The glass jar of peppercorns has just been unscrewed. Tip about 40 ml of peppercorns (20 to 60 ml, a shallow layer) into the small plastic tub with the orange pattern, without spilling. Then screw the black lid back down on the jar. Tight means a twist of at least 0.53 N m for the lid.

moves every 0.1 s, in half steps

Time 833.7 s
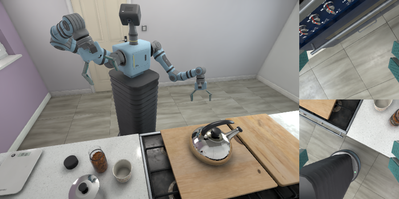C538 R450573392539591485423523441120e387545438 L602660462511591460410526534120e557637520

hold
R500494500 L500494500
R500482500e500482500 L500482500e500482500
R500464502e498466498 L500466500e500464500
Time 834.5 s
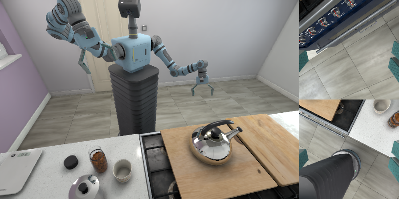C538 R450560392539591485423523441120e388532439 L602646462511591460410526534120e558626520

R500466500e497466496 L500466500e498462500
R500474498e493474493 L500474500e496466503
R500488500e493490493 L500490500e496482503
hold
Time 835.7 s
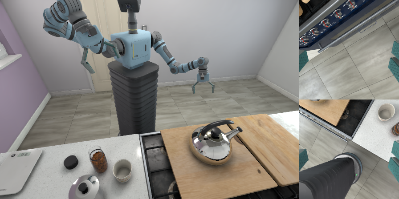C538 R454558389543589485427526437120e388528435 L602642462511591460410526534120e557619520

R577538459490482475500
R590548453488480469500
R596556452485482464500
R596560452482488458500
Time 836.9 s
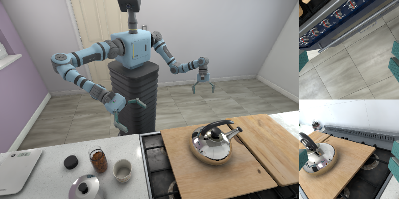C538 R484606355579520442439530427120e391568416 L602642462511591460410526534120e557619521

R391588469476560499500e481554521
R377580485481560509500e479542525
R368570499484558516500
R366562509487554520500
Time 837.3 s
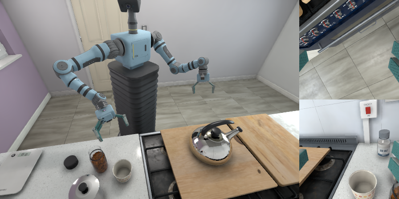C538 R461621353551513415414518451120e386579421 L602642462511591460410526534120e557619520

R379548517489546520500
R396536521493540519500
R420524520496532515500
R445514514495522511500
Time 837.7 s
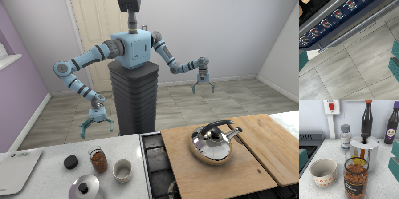C538 R437630357522512403402502478120e383582426 L602642462511591460410526534120e557619521

R471506506497512507500
hold
R498500500
hold
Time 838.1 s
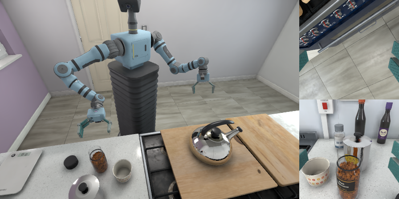C538 R435631358519512402402500481120e381584428 L602642462511591460410526534120e557619520

hold
R497506496
R495514493500502500500
R494530489
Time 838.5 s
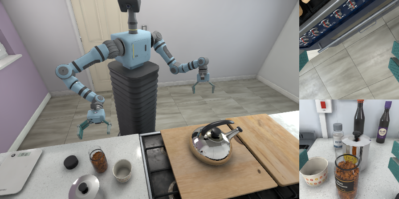C538 R434633356517512402402500482120e381589431 L602642462511591460410526534120e557619520

R496546484498500500489
R501566480498500498500
R508580475500500498480
R512582470
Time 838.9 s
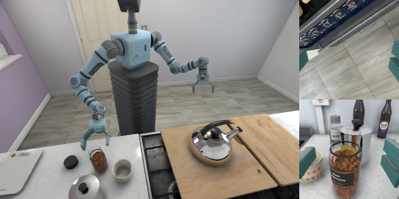C538 R435648350517509402401500483097e386612444 L602642462511591460410526534120e557619520

R511580466502498502486
R511570464
R511562464504498499500
R510548468506498499500
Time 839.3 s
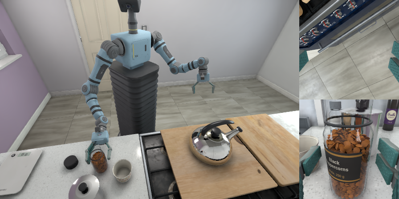C538 R438662342518510402402500482088e401625445 L602642462511591460410526534120e557619521

R506534475
R503522481504500501500
R500512488
hold
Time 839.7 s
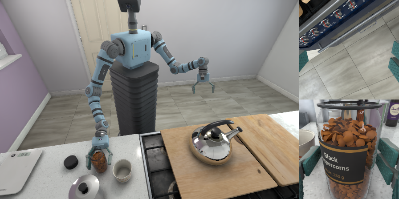C538 R439666339518511402402500482088e408627442 L602642462511591460410526534120e557619520

R500504498
R500502500502500500500
hold
hold
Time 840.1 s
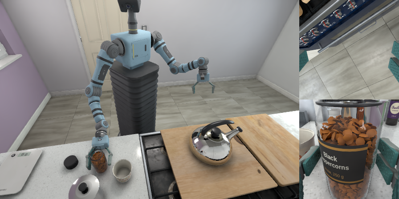C538 R439666339518512402402500482088e408627442 L602642462511591460410526534120e557619520

R500498500500500500460
R500498500500500500460
R500500500500500500460
R500500500500500500460
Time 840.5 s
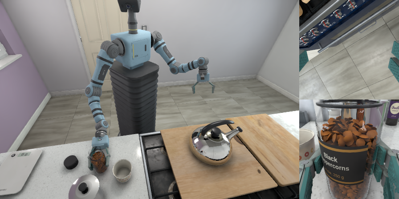C538 R439666338518512402402500482066e408627442 L602642462511591460410526534120e557619520

R500500500500500500490
R500500500500500500490
R500500500500500500490
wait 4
R500492500
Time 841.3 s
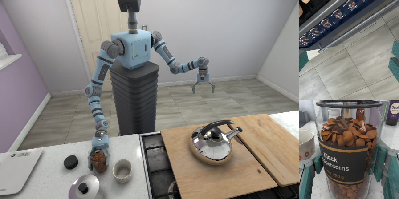C538 R439666338518512402402500482066e408627442 L602642462511591460410526534120e557619520

R498478500498502500500
R500456502495502497500
R507440507495500493500
R522428515496500488500
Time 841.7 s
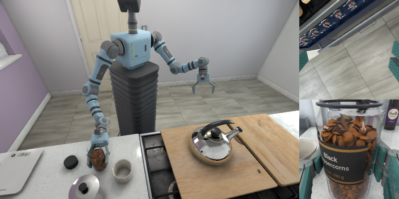C538 R439659339518511402402503483066e402625442 L602642461511591460410526534120e557619520

R539422521498500484500
R560428524501498480500
R576442521503498477500
R587460514507496477500
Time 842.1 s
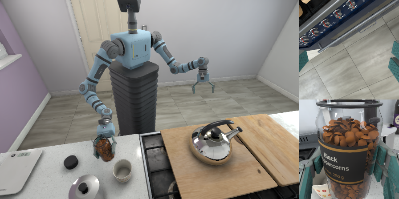C538 R451645344518511402403517484066e400623442 L602642462511591460410526534120e557619520

R596472506511494476500
R604482505511494476500
R608492505511492478500
R607498503513492478500
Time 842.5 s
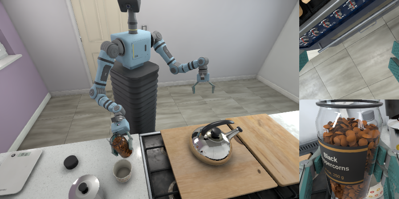C538 R472641344523515404407534483066e416631442 L602642462511591460410526534120e557619520

R603502501515492480500
R591504501515494480500
R573504502517496477500
R549504503518496473500
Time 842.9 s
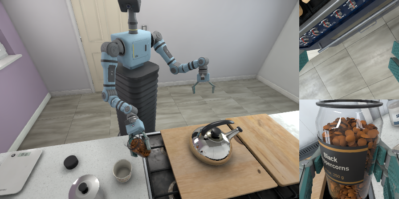C538 R492643344529523407415550486066e434634442 L602642462511591460410526534120e557619520

R529504502518498471500
R510506503516498469500
R502508502516498467500
R498510502516500467500
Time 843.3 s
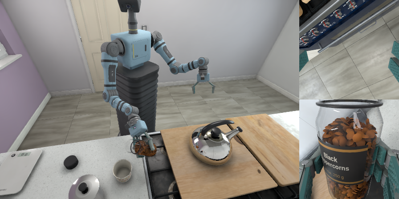C538 R496645344536527411427568491066e435634440 L602642462511591460410526534120e557619520

R500510502516500469500
R500512502516500469500
R500514502516500469500
R501514504516500469500
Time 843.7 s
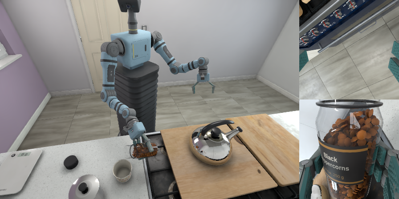C538 R496648344544528414449586502066e432633439 L602642462511591460410526534120e557619520

R499514504516500471500
R498510502514500472500
R498508502514500474500
R500504502513500478500
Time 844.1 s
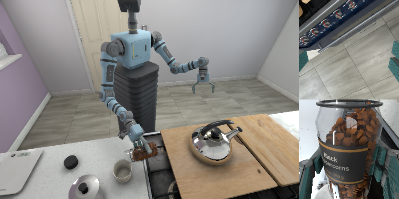C538 R496652344550528418469594513066e430632438 L602642462511591460410526534120e557619520

R500502502510500482500
R500500502506500487500
R500498502503500493500
hold
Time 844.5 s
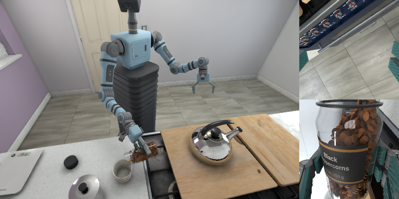C538 R497652344553527419479596518066e429632438 L602642462511591460410526534120e557619520

hold
hold
hold
R499496504500500498500
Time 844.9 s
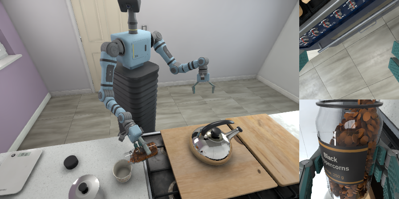C538 R497652344553527419479596518066e429632438 L602642462511591460410526534120e557619520

hold
hold
hold
R500498502502500498500
R500498502503500493500
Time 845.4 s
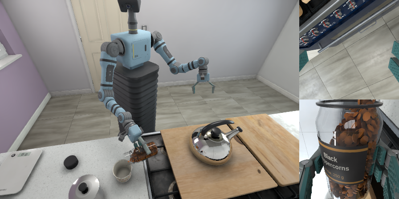C538 R496652345553527420480596519066e428632438 L602642462511591460410526534120e557619520

R500498502506500489500
R498496500508500485500
R496492501509500480500
R494488499509500480500
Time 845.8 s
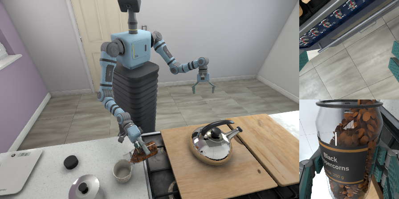C538 R496652345556526421489597524066e427631437 L602642462511591460410526534120e557619520

R494482499509500480500
R494480499509500480500
R492480497509500480500
R492480497510500482500
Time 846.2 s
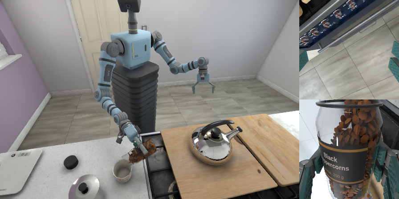C538 R495648344560522423506594532066e424630436 L602642462511591460410526534120e557619520

R493482497508500485500
R496486499506500487500
R496492501
R498494500500500498500
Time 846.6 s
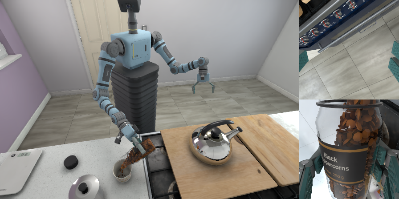C538 R494646343562521424515592537066e422629435 L602642462511591460410526534120e557619520

hold
hold
hold
hold
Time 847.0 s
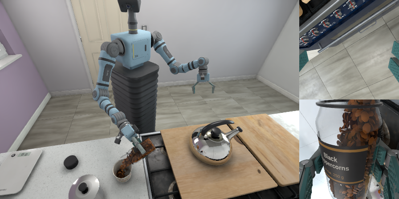C538 R494646343562520424515592537066e422629435 L602642462511591460410526534120e557619520

hold
R500498502
R503502504497500505500
R505508503494500511500
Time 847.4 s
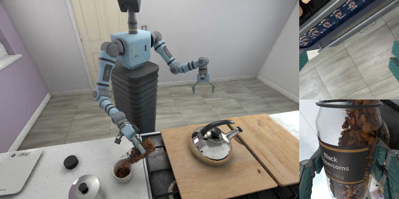C538 R494646343562520424514592536066e422629435 L602642462511591460410526534120e557619520

R507516505491500520500
R509520507488500526500
R509520507486500530500
R509518507484500531500
